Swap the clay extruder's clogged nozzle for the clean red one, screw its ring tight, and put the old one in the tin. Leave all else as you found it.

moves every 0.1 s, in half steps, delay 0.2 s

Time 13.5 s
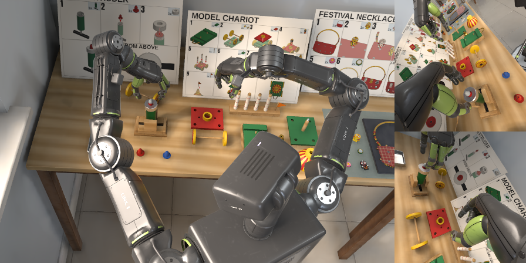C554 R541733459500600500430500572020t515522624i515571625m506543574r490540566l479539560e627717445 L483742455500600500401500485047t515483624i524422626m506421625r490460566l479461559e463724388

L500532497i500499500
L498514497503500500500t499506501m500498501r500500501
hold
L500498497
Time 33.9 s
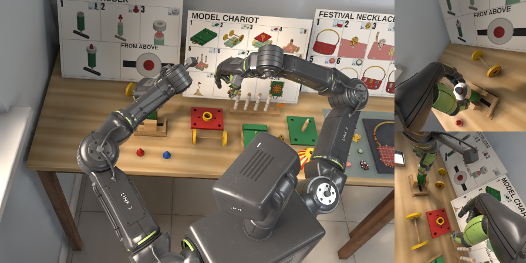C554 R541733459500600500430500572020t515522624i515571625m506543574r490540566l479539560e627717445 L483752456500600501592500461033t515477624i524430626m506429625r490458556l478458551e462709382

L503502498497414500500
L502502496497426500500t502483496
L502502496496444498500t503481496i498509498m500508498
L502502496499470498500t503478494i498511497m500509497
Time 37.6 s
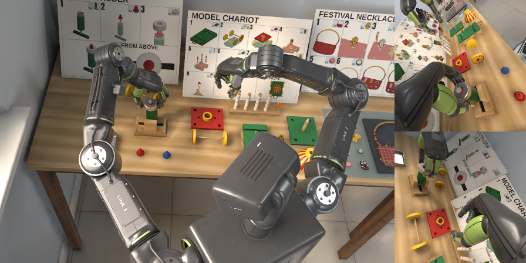C554 R541733459500600500430500572020t515522624i515571625m506543574r490540566l479539560e627717445 L483752456500600500401500485041t515481624i524426626m506425626r490460566l479461559e458725385

L498498497500468500500t500492499i499505499m500504499r500500499
L498498497500446500500t502478494i498511497m500510496r500500497l500499498
L498498494500426500500t504469489i498516495m500515494l501500497
L499498496500414500500t504473491i498514496m500513495r500500497l501499497
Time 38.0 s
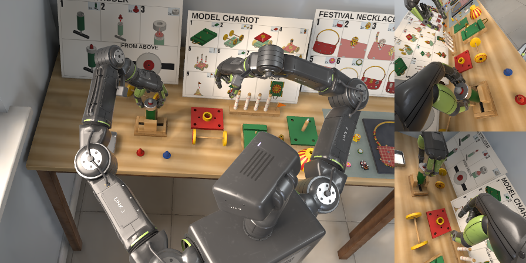C554 R541733459500600500430500572020t515522624i515571625m506543574r490540566l479539560e627717445 L483752456500600500405500468034t515478624i524429626m506429626r490460566l479461559e450727379

L502498496499410498500t503476493m499512496r500500497l501499498
L502498496499408498500t503478494i498513497m499510496r500500497l501500498
L502498496500408500500t503480495i499511498m500509497r500500497l500500498
L503500498500408500500t502483496i499509498m500507498r500500497l500500498
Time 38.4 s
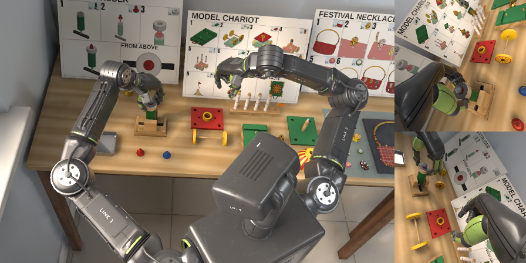C554 R541733459500600500430500572020t515522624i515571625m506543574r490540566l479539560e627717445 L483753456500600499443499418032t515476624i524429625m506430625r490459562l479460556e441723369

L503500498499408498500t502485496l500500498
L503500498499408498500t502486497i499508498m500506498r500499497l500499498
L503500498497406500500l500499498
L503500498497406500500t503483496i499509498m500507498
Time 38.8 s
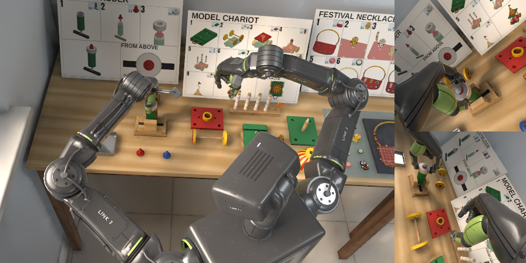C554 R541733459500600500430500572020t515522624i515571625m506543574r490540566l479539560e627717445 L483752455500600500507500400033t514477624i524430625m506430625r490460558l479460553e443715368

L504500499498406501500t504481495i498510498m500508498r499499499l500499499
L504500499498408501500t504480495
L503500498497408500500r500498499
L503502498497406500500t504480495i499511497m500509497
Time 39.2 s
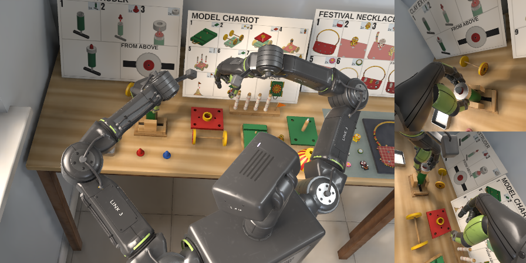C554 R541733459500600500430500572020t515522624i515571625m506543574r490540566l479539560e627717445 L483752456500600501570501428033t514477624i524429625m506430625r490458556l478458551e455709377

L503502498496408501500
L502500499497408500500
L502502499497414500500
L502504496496428498500t504479494
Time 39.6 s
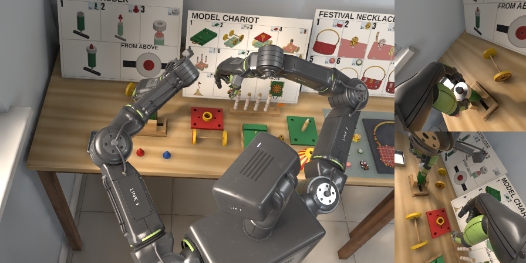C554 R541733459500600500430500572020t515522624i515571625m506543574r490540566l479539560e627717445 L483752456499600501599501489032t515477624i524429625m506430625r490457556l478458551e471710388

L502502496497450500500t504478494
L503502498499476498500i498512498
Lt503477493i498512497m499509497
hold
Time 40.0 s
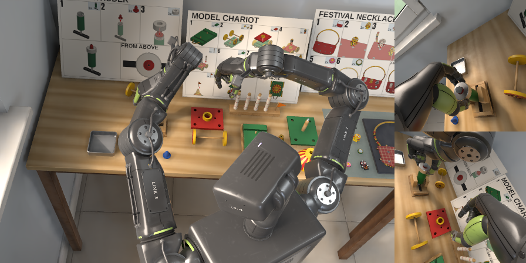C554 R541733459500600500430500572020t515522624i515571625m506543574r490540566l479539560e627717445 L483752456499600500594501534032t516477624i524429625m506430625r490457556l478458551e484709392

L502502496
Lt503478494
hold
L502502496499502498500t502488498i499507499m500505499e504494499
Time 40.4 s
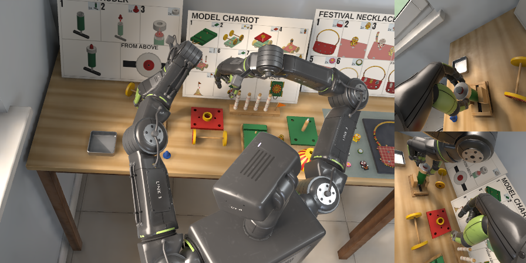C554 R541733459500600500430500572020t515522624i515571625m506543574r490540566l479539560e627717445 L483752456499600501594501535032t516477624i524429625m506430624r490457556l478458551e484709392

L502502496499506498500t500499500i500501500m500501500e500494497
L502502496499518498500t500502500i500498500m500498500e484498495
L502502496499536498500t500503500i500497500m500497500e459502489
L500500497500558497500m500497500
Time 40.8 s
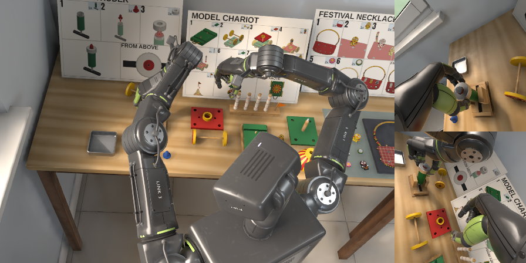C554 R541733459500600500430500572020t515522624i515571625m506543574r490540566l479539560e627717445 L483752456499600500596501530035t516478624i524428625m506429625r490457556l478458551e483707391

L500496497500580497500i500499500
L500494497502592499500e424476453
L500496497500594500500r500501502l500501501
L499496496500596500500t499501500l500500503
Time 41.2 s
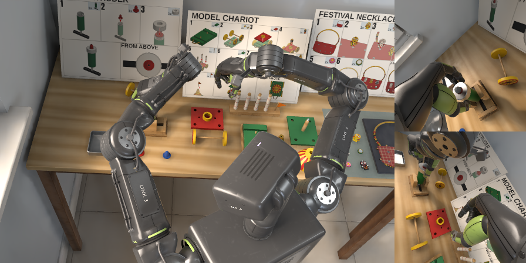C554 R541733459500600500430500572020t515522624i515571625m506543574r490540566l479539560e627717445 L483752456500600500597500475040t516480624i524426625m506426625r490457556l478458551e468704383

L499498496502596499500l500500503
L498498497502596499500r500501502l500500503
L499498498502596499500m501499500r500503504l501503503
L499498498502596499500r500501506l501502503
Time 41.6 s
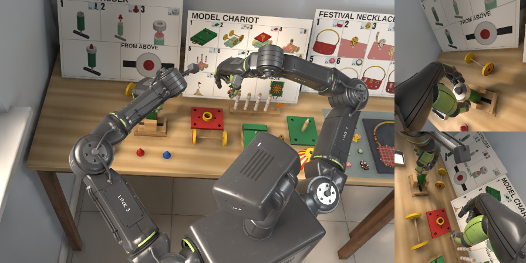C554 R541733459500600500430500572020t515522624i515571625m506543574r490540566l479539560e627717445 L483752456499600500556500417040t515481624i524426625m506426625r490458558l478459554e451707373

L498498497502596499500l501501503
L498498497502594499500r500499503e468546484
L496498498500596497500r500500502l500500502
L497496500500596497500
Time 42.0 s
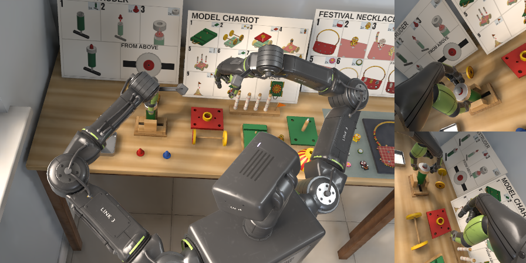C554 R541733459500600500430500572020t515522624i515571625m506543574r490540566l479539560e627717445 L483752455499600500487500401041t515481624i524426625m507425625r490459564l479461558e441717366

L497498500500596500500r500500501
L499498498501596502500
L499500498502598499500
L500500500502590499500e565502561
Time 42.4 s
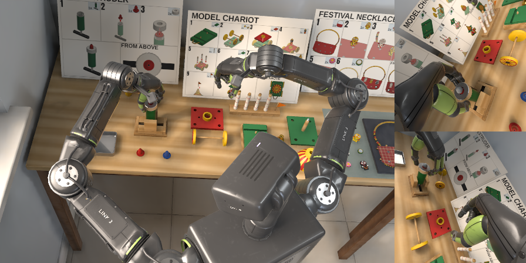C554 R541733459500600500430500572020t515522624i515571625m506543574r490540566l479539560e627717445 L483752456499600499432499427041t515481624i524426625m507425625r490459565l478461559e442724370

L502500499502574499500
L500498497501552502500
L500498497501524502500
hold
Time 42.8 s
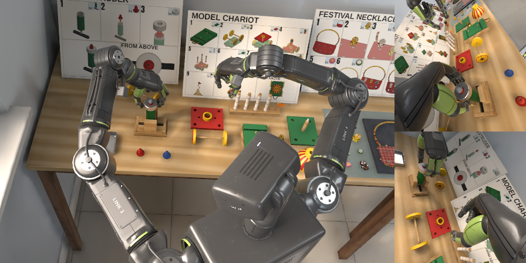C554 R541733459500600500430500572020t515522624i515571625m506543574r490540566l479539560e627717445 L483752456500600500402500483041t515481624i524426625m507425625r490459565l478461559e457726384

hold
L498498497
L498498497500498500500t500495500i500505500m500504500
L500498497500494500500e494494495
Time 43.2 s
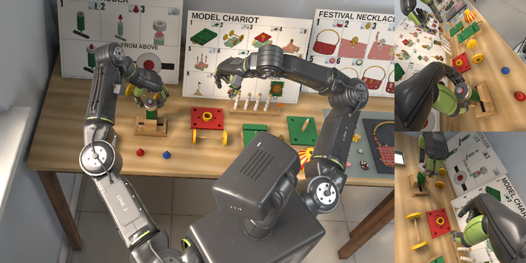C554 R541733459500600500430500572020t515522624i515571625m506543574r490540566l479539560e627717445 L483752456500600500401500485041t515481624i524426625m507425625r490459565l478461559e458725385

L500498497500482500500i499500500m500504500
L499498496500464500500t500499500i500501500m500499500
L498498497500442500500t501486497i499508498m500505498r500500499l501500499
L499498496500420500500t503474493i499514497m499511497r500500497l501500497
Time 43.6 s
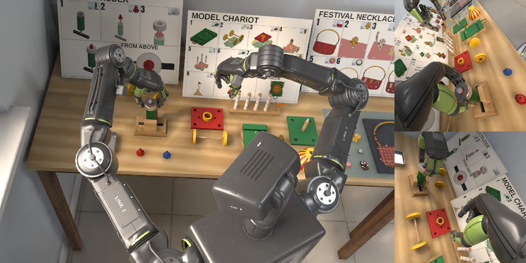C554 R541733459500600500430500572020t515522624i515571625m506543574r490540566l479539560e627717445 L483752456500600500404500471036t515479624i524427626m507429625r490459565l478461559e453725381

L501496494500408500500t503477493m499510497e445480441
L502496496500404500500t504475492i498514497m499511497r499500497
L502496496499404498500t504473491i498515496m500512496r499500497l500500498
L502496496499408498500t504471490i498517495m500513495l500500498e497448472
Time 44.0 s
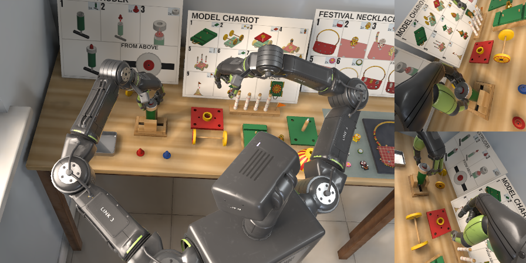C554 R541733459500600500430500572020t515522624i515571625m506543574r490540566l479539560e627717445 L483752456499600500441499419031t514476624i524429625m506430624r490459562l479461556e442722369

L503498498500408500500r500499497l500499498
L503498498500404500500t505473491i498516496m500512496r500499497l501499498
L503498498500402500500t505475492i498514497m500511497l500499498
L502500499498402501500t505477493i498513497m500510497r500499498l500499498e557450532
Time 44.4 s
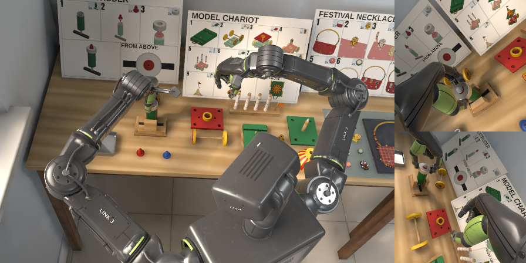C554 R541733459500600500430500572020t515522624i515571625m506543574r490540566l479539560e627717445 L483752455500600500507500400031t513476624i524429625m506430624r490459559l479460554e443711366

L502500499498404501500t504479494i498512497m499509497r500499498l500499498
L502500499498402501500t504481494m499508497
L502500499497402500500t504482495i498511497m500508498r500499499e581480554
L502500499496402501500t504481495m500507498
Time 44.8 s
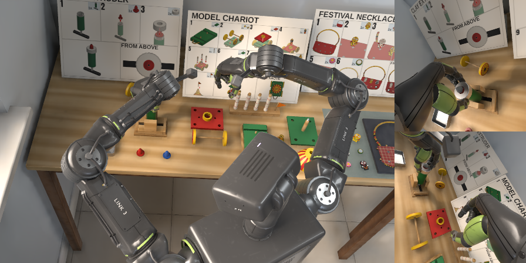C554 R541733459500600500430500572020t515522624i515571625m506543574r490540566l479539560e627717445 L483752455500600501571500430032t514476624i524429625m506430624r490458556l478459551e456702374

L502500499496402501500t504476493i498513497m500509497
L502498499498402501500t504474492i498514497m500510497e579534560
L500500497498410501500t505473492
L500502497497424500500e572532541
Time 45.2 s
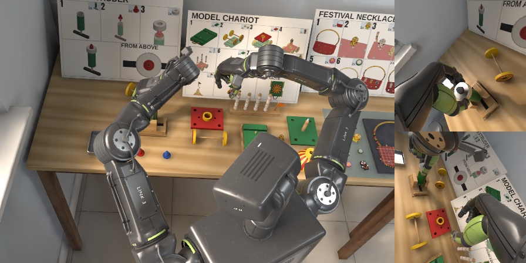C554 R541733459500600500430500572020t515522624i515571625m506543574r490540566l479539560e627717445 L483751456500600501600500495032t514476624i524429625m506431624r490457556l478458551e473704385

L500500497497446500500t505474492e567510525
L500498497499472498500t504475493i498513497m500509498
L499496498t504476493i498512497m500508498
L498496497t504477494
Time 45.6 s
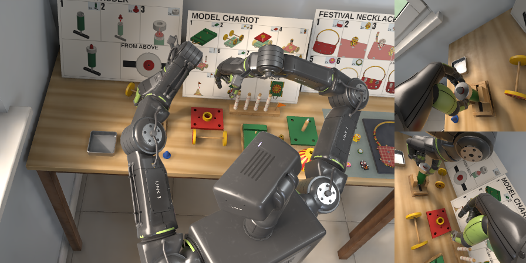C554 R541733459500600500430500572020t515522624i515571625m506543574r490540566l479539560e627717445 L484751455499600500594500535032t515476624i524429625m506431625r490457556l478458551e485707391

L498494497t504479494i499511497m500507497
hold
L500496497
Lt503478494i499512497
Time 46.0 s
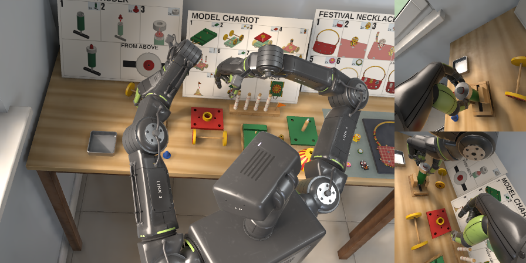C554 R541733459500600500430500572020t515522624i515571625m506543574r490540566l479539560e627717445 L483751455500600500594500535032t515476624i524429625m506431624r490457556l478458551e485707391

Lt503476493i498513497m499509497
L500494497t502483496i499510498m500506499r500499499
L499486496e512490499
L499478496e515484496
L499470496t502484496m500506498e518484497
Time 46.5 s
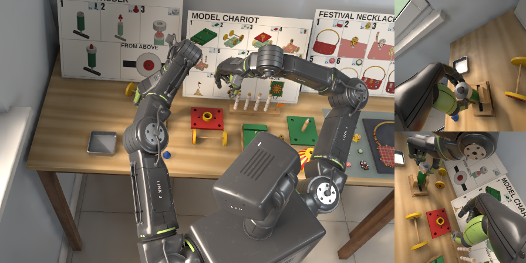C554 R541733459500600500430500572020t515522624i515571625m506543574r490540566l479539560e627717445 L483750455500600500594500535032t515476624i524429625m506430625r490457556l478458551e486706391

L498460494e521480494
L487444490e520472490
R493498498 L470436480500502500500e501462479
R478498494 L443442465500504500500
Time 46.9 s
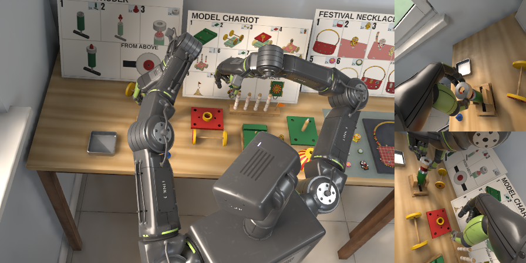C554 R541733459500600500430500572020t515522624i515571625m506543574r490540566l479539560e627717445 L482741455500600500594500535032t516476624i524429625m507430625r490457556l478458551e489701389

R455500494499502498500 L423452456500504500500
R430500493499504498500 L414456450500504500500
R414502493500504500500 L415458452500504500500
R406502492501506502500 L415456452500504500500e447470447
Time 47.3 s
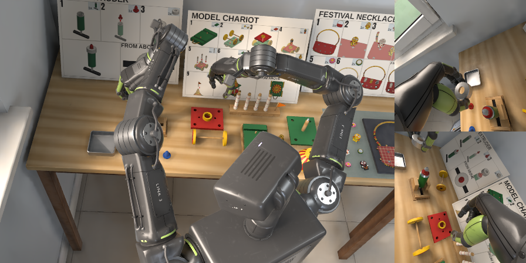C554 R532733458500600499431501573020t515522624i515571625m506543574r490540566l479539560e618715447 L468730446500600500595500532032t516476624i524429625m507430625r490457556l478458551e478692380

R403502491501506502500 L419456454501504502500t501484496e456472448
R400502491503506500500 L418456452501504502500e457478450
R400504491502506499500 L417458450500504500500
R397502491500506500500 L417456450500504500500
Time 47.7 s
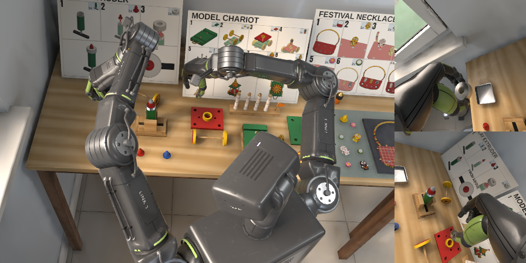C554 R511734457500600500434500576020t515522624i515571625m506543574r490540566l479539560e598711448 L450721437500600500596500529032t515476624i524429625m507430625r490457556l478458551e467686368

R401504493501506502500 L419458454500504500500
R408506492501506502500 L423458456500504503500
R425512494 L432464461500504503500e481494469
R456520496501502502500 L454472472e490494480
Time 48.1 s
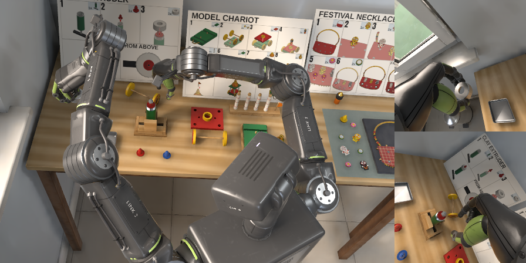C554 R489736456501600499438501578020t515522624i515571625m506543574r490540566l479539560e577709445 L431712426500600500596500526032t515476624i524429625m507430625r490457556l478458551e459684359

R484524499 L473480481e494498489
R500514500 L491490492
L500496497500500500500
hold
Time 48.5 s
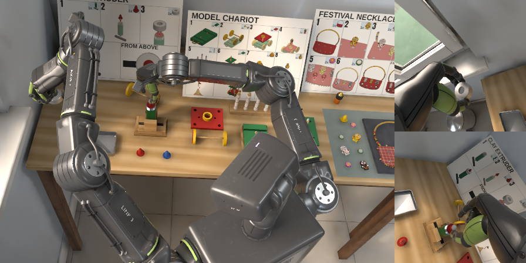C554 R483740455501600500439501579020t515522624i515571625m506543574r490540566l479539560e572711444 L424709422500600500597500525032t515476624i524429625m507430625r490457556l478458551e457684355

hold
hold
L503498500
R506498501 L506498501
L508496501
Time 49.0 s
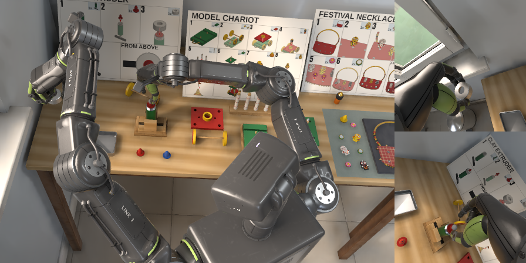C554 R483740455500600500439500579020t515522624i515571625m506543574r490540566l479539560e572711444 L424709422500600500597500525032t515476624i524429625m507430625r490457556l478458551e457684355

R504498499
hold
hold
R504498499t500502500i500499500 L502498499t500484496
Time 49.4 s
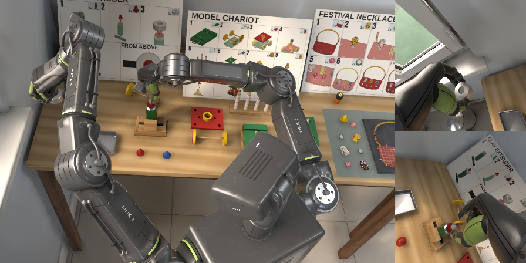C554 R483740455500600500439500579020t515522624i515571625m506543574r490540566l479539560e572711444 L425708422500600500597500525032t515476624i524429625m507430625r490457556l478458551e457684356

R508506501t500505499i500496499r500500499l500500499
R511516504t501511498i501490498m500500498r500500498l500500498
R512526506t500504500i500497500m500500499r500500499l500500499
R510532503t501507499i501494499m500500498r500500498l500500499
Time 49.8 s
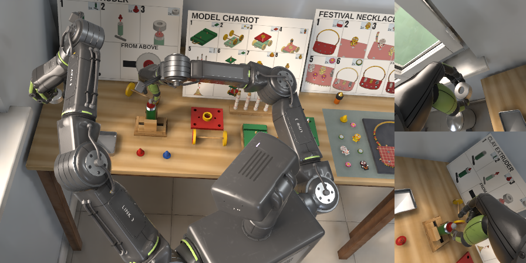C554 R484742456500600500439500579012t515528624i515567624m506543574r490540565l479539559e573712445 L424708422500600500597500525032t514476624i524429625m507430625r490457556l478458551e457684356

R506532501t499494501i499504501m500500501r500500501l500500501
R503524498
R502512499i499505501
hold
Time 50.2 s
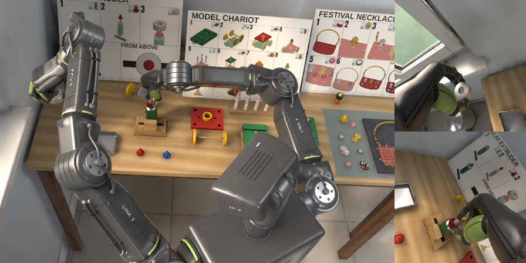C554 R485749456500600500439500579013t515527624i515567625m506543574r490540565l478539559e575715446 L424709422500600500597500525032t514476624i524429625m507430625r490457556l478458551e457684356

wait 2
Rt500506500i500495500
hold
Ri500495500 Lt503484496m500507497
Rt500504500i500495500
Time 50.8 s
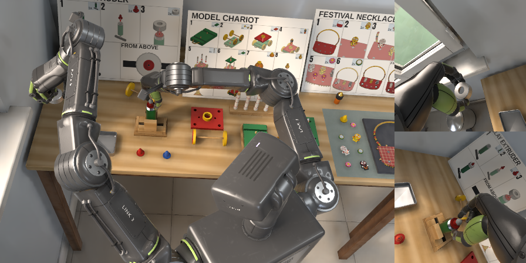C554 R485749456500600500439500579012t515527624i515566625m506543574r490540566l478539559e575715446 L424709422500600500597500525032t514476624i524429625m507430625r490457556l478458551e457684356

Rt500504500i500495500
Rt500504500i501495500
Rt500504500i501494500 Lt501482496
Rt501500500i501494500 Li498511498
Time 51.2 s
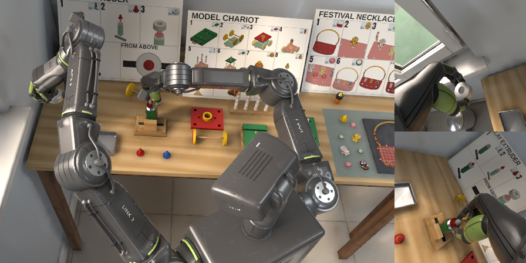C554 R485749457500600500439500579004t515533624i515561626m506543574r490540566l478539559e575715446 L424708422500600500597500525032t515476624i524429625m507430624r490457556l478458551e457684356

Rt500502499i500497499
Rt501507498i501493497m500500499r500500499l501500499
Rt501512497i502490496m500500497r500500497l501500497
Rt501513496i502489496
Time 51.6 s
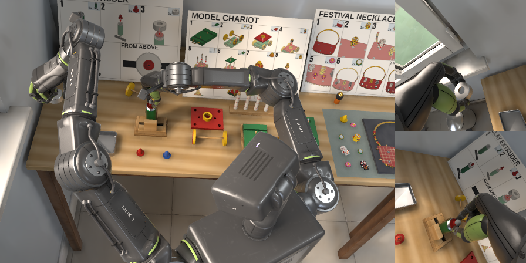C554 R485749457500600500439500579003t515533625i516559626m506543574r490540566l478539559e575715446 L424708422500600500597500525032t515476624i524429626m507430624r490457556l478458551e457684356

R503494498i502489496m500500497r500500497l501500497 Lt502484496i498510497
R503482498i502488496m500500497r500500497l501501498
R496466495m500500497l501501498
R486454491500498500500m500500497r500500497l500500498
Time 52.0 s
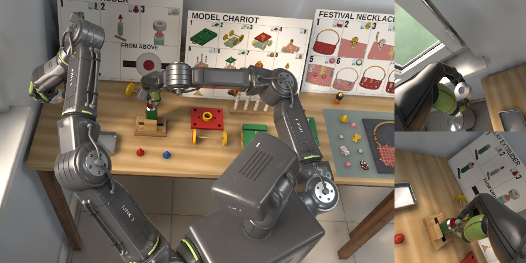C554 R485748456500600500439500579001t515535624i516559626m506543571r490540562l479539556e575714446 L424709422500600500597500525032t515477624i523429625m507430624r490457556l478458551e457684356

R461462479500494500500 Lt502481495i499511497
R434484463500492500500t501511497m500500497r500501497l500500498 Lt502480495m499507498
R416502453500490500500
R412506451501488502500m500500497l500501498
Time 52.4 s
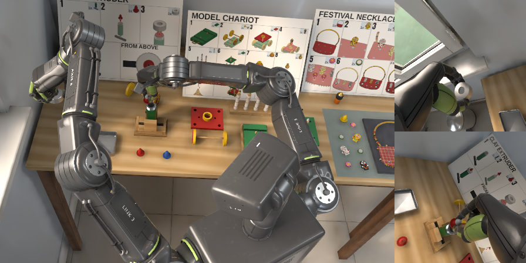C554 R479741453500600500436501577001t515535624i516558626m507544567r490540559l479540554e566711441 L425708422500600500597500525032t515477624i523429625m507430624r490457556l478458551e457684356

R415510452501488502500r499501498e428492449 Li499512498
R418518452501488502500e429496446
R427534457501490502500m500501499r500501499l500501499e435516454
R442560467500492503500e447532470
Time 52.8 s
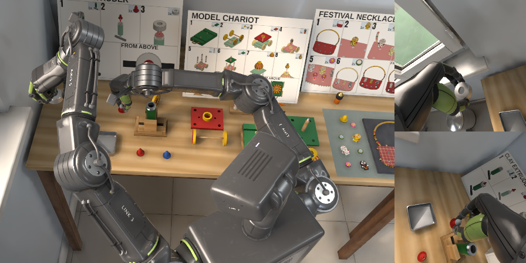C554 R459743443501600500430501571001t515535624i516558626m507544564r490541557l479541552e550710431 L424709422500600500597500525032t515476624i524429625m506430624r490457556l478458551e457684356

R460578478m500501499r500502499e467542487 Lt501482495i498511497
R480584487501498502500e482552503
R495574494 Lt501483496m501506498
R500554497
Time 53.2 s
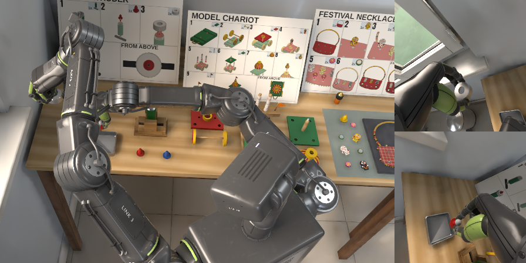C554 R448757437501600500427501568002t515535624i516558626m507545563r490543556l478542551e542719427 L424709422500600500597500525032t515476624i523429625m506430624r490457556l478458551e457684356

R503530500 Lt501482495
R503510498
hold
hold
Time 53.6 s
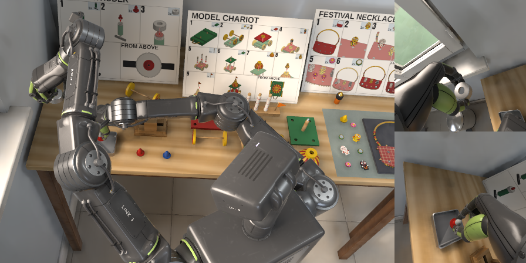C554 R447768436500600500426500568002t515535624i516558626m507545563r490543556l478542551e542723428 L424709422500600500597500525032t514477624i523429625m507430624r490457556l478458551e457684356

hold
R503510500 Lt502481495m499507498
R503524500 Li499511497
R503534500
